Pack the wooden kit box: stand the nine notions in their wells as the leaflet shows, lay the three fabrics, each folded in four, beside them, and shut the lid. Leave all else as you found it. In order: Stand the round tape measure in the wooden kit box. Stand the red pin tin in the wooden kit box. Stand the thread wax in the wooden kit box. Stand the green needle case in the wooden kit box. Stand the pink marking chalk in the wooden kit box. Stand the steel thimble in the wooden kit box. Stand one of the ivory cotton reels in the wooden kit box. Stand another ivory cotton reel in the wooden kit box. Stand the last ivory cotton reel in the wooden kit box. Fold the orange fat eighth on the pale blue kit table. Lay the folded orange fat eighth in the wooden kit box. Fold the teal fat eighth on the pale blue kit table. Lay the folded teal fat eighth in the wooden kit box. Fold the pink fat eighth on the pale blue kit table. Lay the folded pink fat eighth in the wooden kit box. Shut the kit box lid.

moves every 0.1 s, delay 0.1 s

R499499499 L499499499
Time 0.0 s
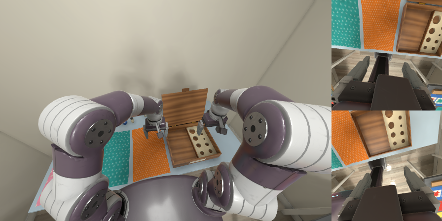C546 R555624330500600501599500513094e543534271 L487637330500600499599501513094e462540280

B502498500
B507493501
B514485503
B522477505
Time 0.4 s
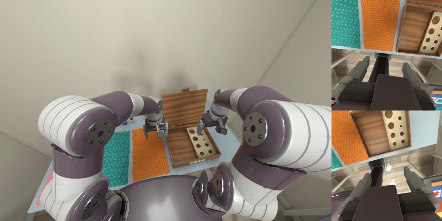C546 R555624331500600501599499513094e545534273 L487636331500600500599500513094e463540281

L504501504 B529470506
B535464506
B541459507
B545455508
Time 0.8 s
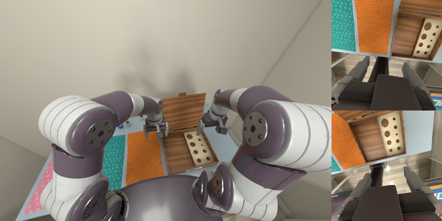C546 R555624331500600501599500513094e541534269 L487636330500600499599501513094e460540278

B547452509
B548451510
B550450510
B549450509
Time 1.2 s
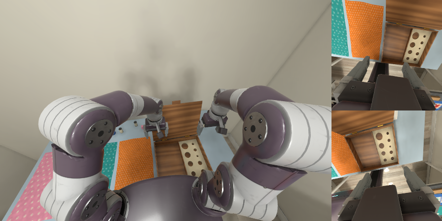C546 R555624330500600501599500513094e543534271 L487637330499600499599501513094e462540280

B547452509
B545455509
B540460508
B534465506
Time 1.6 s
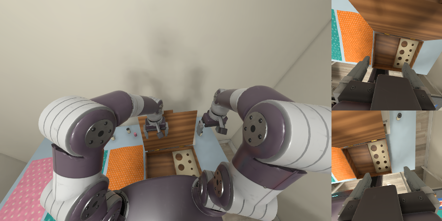C546 R554624330500600500599500513094e541534268 L486637330499600499599501513094e459540276

B528470505
B522477504
B515485503
B507493501
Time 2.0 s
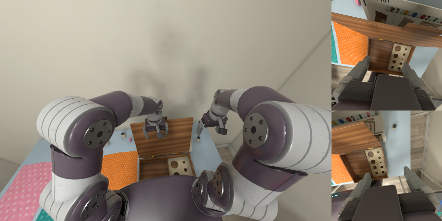C546 R554624330500600501599500513094e541534269 L486637329499600499599501513094e460540278

hold
hold
hold
hold
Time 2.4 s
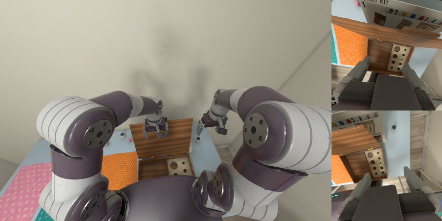C546 R555624330500600501599500513094e544534271 L487636330500600499599500513094e462540280

hold
hold
hold
hold
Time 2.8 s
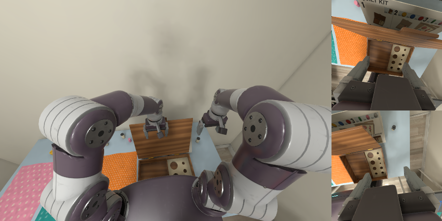C546 R555624330500600501599500513094e543534271 L487637330499600499599501513094e462540279

R504504504500500500497 L488499493500498500500
R511509511 L477500488500496500500
R517515517500500500494 L466500484500494500500
R520519522500500499491 L458499480500492500500
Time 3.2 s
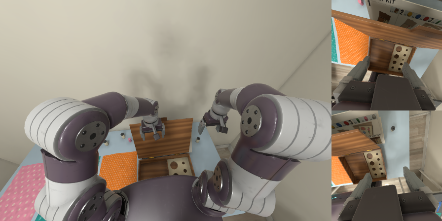C546 R559628335499600500599501513087e545535278 L479637326500600499598500518094e458538276

R522521524 L453499478501491500500
R522522524501500500495 L451500477500491500500
R520524523501500500500 L451500477500491501500
R518527523501500499496 L452500477500491501500
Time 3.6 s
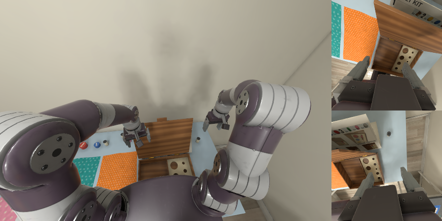C546 R568637345499600500599501513077e551540292 L459637317501600500595499531094e450535265

R515529522 L451502480500492502500
R511531521500500499497 L449505484500494502500
R507533520 L449508489499496502500
R504535519501500499497 L448511492499497502500e491500511
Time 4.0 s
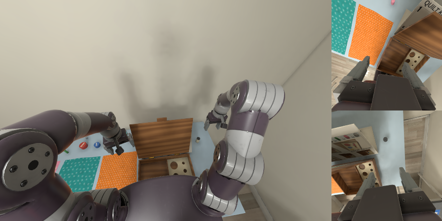C546 R573650354500600499599500513070e556548306 L440639311501600500592499539094e447535260

R501537517 L447512494e487501516
R499536515 L448512494500498502500e484503517
R498536515 L448512494500497502500e480505517
R498537514501500500495 L447512493e476507517
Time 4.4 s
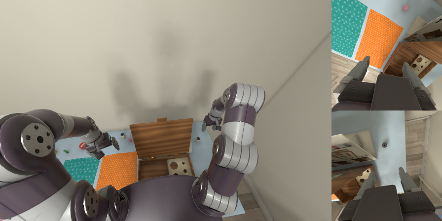C546 R573668362500600499599500513062e559558318 L416645309501600500590499543094e441537267

R498537514 L448512493500498502500e474508516
R498536515 L449512493500498502500e472510514
R498533514 L453511494499498502500e472510512
R498530511501500500496 L458510495e474510510
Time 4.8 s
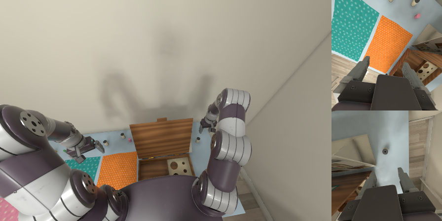C546 R573681368500600499599500513062e561570327 L399649307501600500589499545094e429540273

R499524509 L465508495500499501500e479508508
R500518507 L474505496500499501500e484507506
R500509503 L485502497e491504504
R500503500 Le497501501
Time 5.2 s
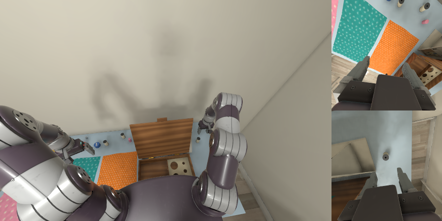C546 R573689371500600500599500513058e562577331 L388652306501600500589499546094e423543275

hold
hold
L500500499
hold
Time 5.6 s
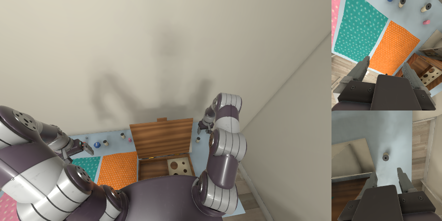C546 R573689371500600500599500513058e562577331 L388652306500600500589500546094e422543275

R500498499
L500499499
hold
hold
R502499487
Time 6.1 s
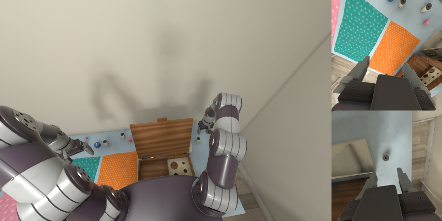C546 R573689371500600500599500513058e562576331 L388652306500600500589500546094e422543275

R503499473
R505498459e507482488 Le500501500
R506497450
R503498446
